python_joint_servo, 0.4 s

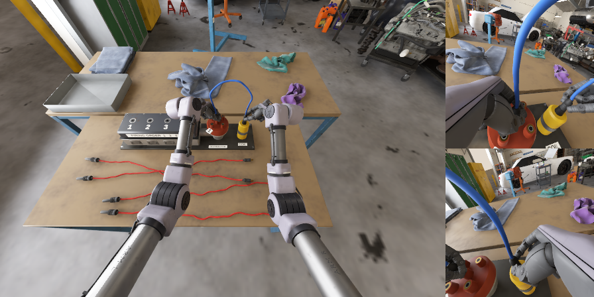R joints 46 -5 72 21 -75 40, 729 -120 159, 7 72 -69, 95 -26 -18, 2, tips 16 35 124, 21 58 125, 5 45 63, -12 43 56, -28 40 51. L joints 53 -12 58 24 -73 27, 728 15 156, -11 -70 -70, -99 0 15, 0, tips 12 -41 122, 20 -45 121, 5 -45 62, -12 -43 56, -28 -40 51. Torso joints 399. Base. Head 0 59. Camera 230 -1 697, 52 0 -86, 0 -100 0
right.servo_j([0.804, -0.080, 1.250, 0.372, -1.312, 0.693])
right.gripper.move(0.002)
right.move_thumb(0.016, 0.035, 0.124)
right.move_index(0.021, 0.058, 0.125)
right.move_middle(0.005, 0.045, 0.063)
right.move_ring(-0.012, 0.043, 0.056)
right.move_little(-0.028, 0.040, 0.051)
left.servo_j([0.927, -0.207, 1.007, 0.414, -1.274, 0.463])
left.gripper.move(0.000)
left.move_thumb(0.012, -0.041, 0.122)
left.move_index(0.020, -0.045, 0.121)
left.move_middle(0.005, -0.045, 0.062)
left.move_ring(-0.012, -0.043, 0.056)
left.move_little(-0.028, -0.040, 0.051)
torso.move(0.399)
base.move(0.000, 0.000, 0.000)
head.move(-0.001, 1.031)

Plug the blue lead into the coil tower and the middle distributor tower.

right.servo_j([0.780, -0.089, 1.247, 0.357, -1.312, 0.688])
right.gripper.move(0.000)
right.move_thumb(0.020, 0.070, 0.106)
right.move_index(0.019, 0.025, 0.105)
right.move_ring(-0.012, 0.042, 0.056)
left.servo_j([0.928, -0.173, 1.035, 0.438, -1.302, 0.461])
left.move_thumb(0.019, -0.071, 0.107)
left.move_index(0.018, -0.023, 0.107)
left.move_middle(0.005, -0.045, 0.063)
left.move_ring(-0.012, -0.042, 0.056)
left.move_little(-0.027, -0.039, 0.051)
